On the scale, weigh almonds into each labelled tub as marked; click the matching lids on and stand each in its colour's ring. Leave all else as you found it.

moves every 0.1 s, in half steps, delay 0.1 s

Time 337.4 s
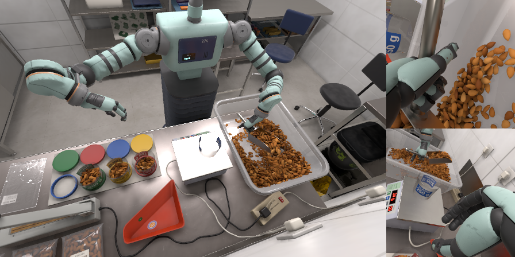C556 R445619341515597517596489476024t512521604i517558606m503557606e398622392 L582677367537590476591471531000t558423568i519462548m505463546e621651443

L433470514517474516500e480484460
L433472514517474516500e477488463
L433472514518474514500
L433472512516474513500
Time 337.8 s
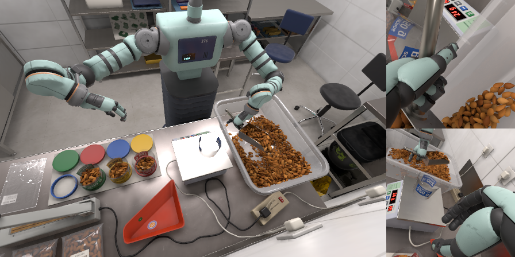C556 R445619341515597517596489476024t512521604i517558606m503557606e398622392 L567672370530595496586475545000t558423568i519462548m505463546e617647434

L439474513514474512500
L463480510509484509500
L490490506
hold
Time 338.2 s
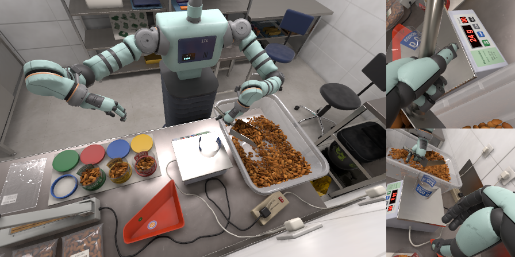C556 R445619341515597517596489476024t512521604i517558606m503557606e398622392 L554668372521597511579476556000t558423568i519462548m505463546e614643428

hold
hold
hold
hold
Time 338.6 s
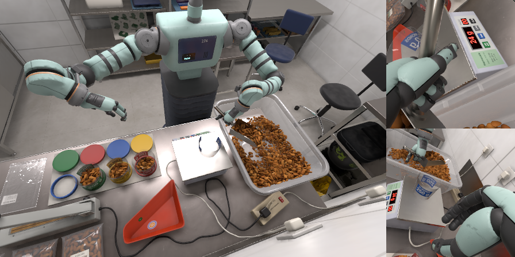C556 R445619341515597517596489476024t512521604i517558606m503557606e398622392 L554668373520597511579477556000t558423568i519462548m505463546e614643428

hold
hold
hold
hold
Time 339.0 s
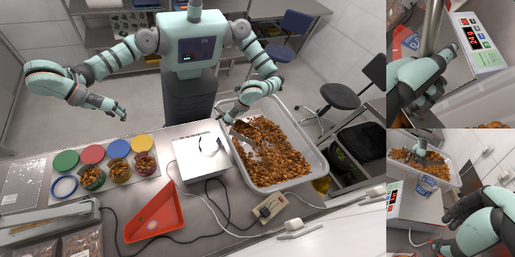C556 R445619341515597517596489476024t512521604i517558606m503557606e398622392 L554668372520597511579477556000t558423568i519462548m505463546e614643428

hold
hold
L502482501489500487500
L498472499481500476500
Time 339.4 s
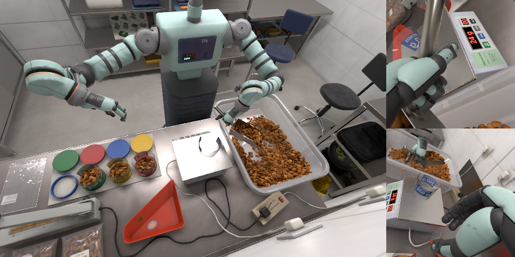C556 R445619341515597517596489476024t512521604i517558606m503557606e398622392 L554668373520597511579477556000t558423568i519462548m505463546e614643428

L470476502484500480500
L437486507491500491500e459492462
L416490509496500495500e446496457
L407492509e438492455
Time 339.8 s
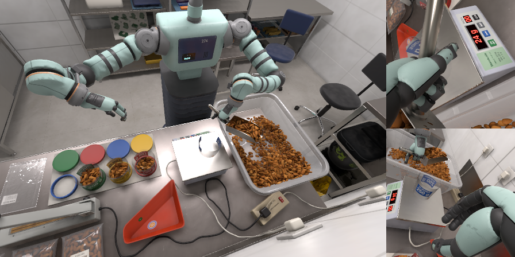C556 R445619341515597517596489476024t512521604i517558606m503557606e398622392 L548664372532595502576473559000t558423568i519462548m505463546e610639422

L406492511e434490458
L407494514
R503496504 L407494514
L406494511
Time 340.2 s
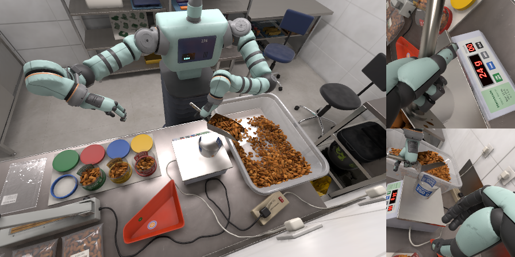C556 R445619341515597517596489476024t512521604i517558606m503557606e398622392 L527664374533594502576472559000t558423568i519462548m505463546e595637413

L406492511
L408492512499500502500e420496480
L419492511502500505500
L436488509505500512500
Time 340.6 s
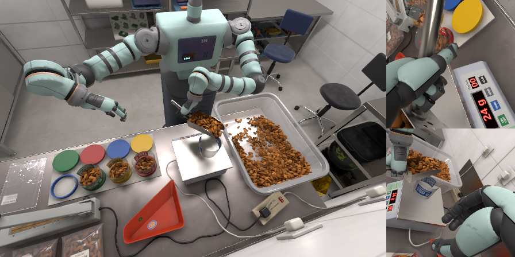C556 R445619341515597517596489476024t512521604i517558606m503557606e398622392 L508663375533594502576472559000t558423568i519462548m505463546e578634407

L468482505512500520500
L494480503516500525500
L504486502511500517500
hold
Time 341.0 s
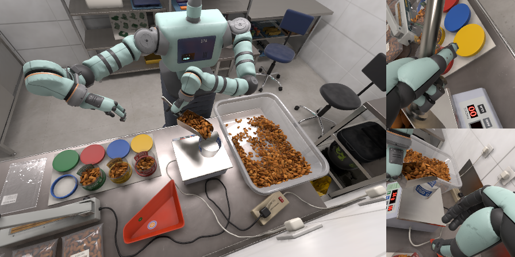C556 R445619341515597517596489476024t512521604i517558606m503557606e398622392 L496661377521597511579477556000t558423568i519462548m505463546e573635406

hold
hold
hold
hold
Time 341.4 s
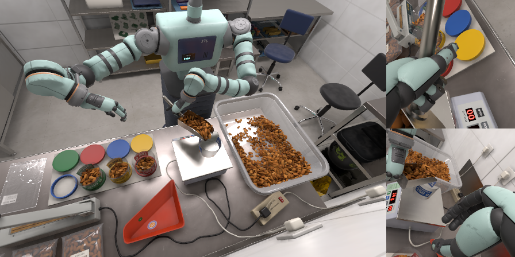C556 R445619341515597517596489476024t512521604i517558606m503557606e398622392 L496661377518598513580478556000t558423568i519462548m505463546e573636407

hold
hold
L506482501505502507500e510492498
L511468497512502516500e522482496
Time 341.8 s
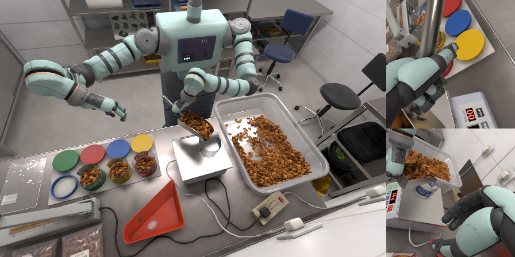C556 R445619341515597517596489476024t512521604i517558606m503557606e398622392 L497661377518598513580478556000t558423568i519462548m505463546e574636407

L512462495513500518500e522484498
L514462496515500519500e516492500
L514462496515502519500e518488500
L512464495516502517500e519482499
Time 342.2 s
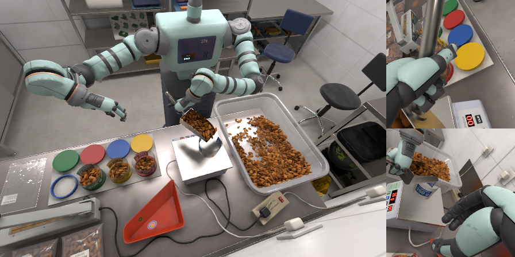C556 R445619341515597517596489476024t512521604i517558606m503557606e398622392 L498654376504597524583483553000t558423568i519462548m505463546e578634406

L511462497516500517500e514484499
L512464495515500519500e511496501
L512464495515500519500e508500502
L513466498516502517500
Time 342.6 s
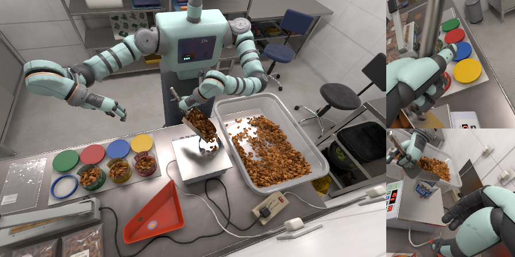C556 R445619341515597517596489476024t512521604i517558606m503557606e398622392 L500647375492594534585488551000t558423568i519462548m505463545e582631407

L514466496516502517500
L512464495515500519500
L511464497513500518500
L511468497514500516500
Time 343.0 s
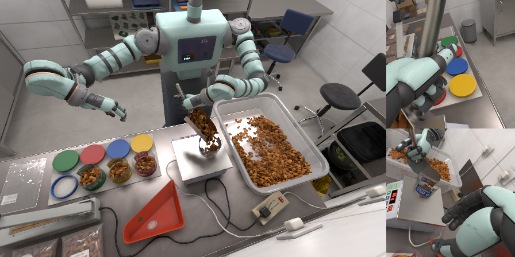C556 R445619341515597517596489476024t512521604i517558606m503557606e398622392 L502639373478585547587496549000t558423568i519462548m505463545e583631407

L509480500508500511500
hold
L501496503
L501496503
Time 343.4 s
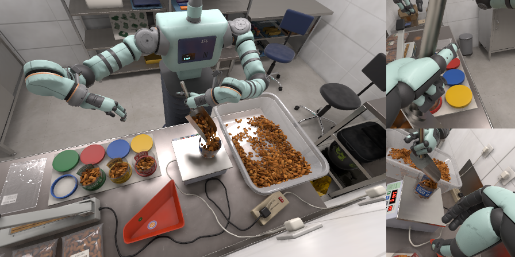C556 R445619341515597517596489476024t512521604i517558606m503557606e398622392 L503635373470580552587500549000t558423568i519462548m505463545e584632407

hold
hold
hold
hold
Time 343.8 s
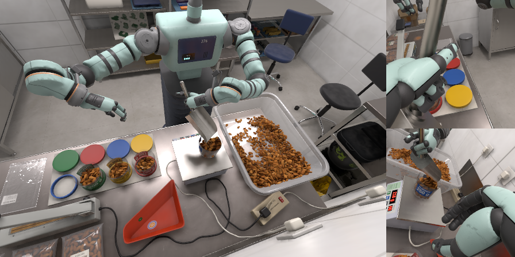C556 R445619341515597517596489476024t512521604i517558606m503557606e398622392 L503635373471580552587500549000t558423568i519462548m505463545e584632407

hold
hold
hold
hold
